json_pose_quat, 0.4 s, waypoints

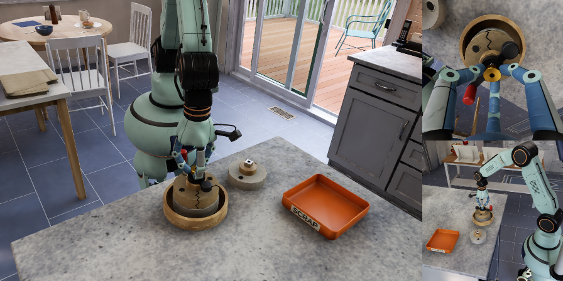R 440 -204 130, -1 0 -100, 16 -99 0, 23, tips 0 -22 147, 17 11 147, -12 12 145. Base. Camera 960 -570 617, -66 52 -53, 60 80 5
{"arm": {"position": [0.440, -0.204, 0.130], "rotation": [0.001, 0.997, 0.082, -0.004], "gripper": 0.023, "thumb": [0.000, -0.022, 0.147], "index": [0.017, 0.011, 0.147], "middle": [-0.012, 0.012, 0.145]}, "base": [0.000, 0.000, 0.000]}

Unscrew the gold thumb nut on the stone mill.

{"arm": {"position": [0.441, -0.202, 0.130], "rotation": [0.001, 0.896, 0.444, -0.002], "gripper": 0.008, "thumb": [0.000, -0.011, 0.143], "index": [0.007, -0.003, 0.141], "middle": [-0.014, 0.005, 0.144]}}
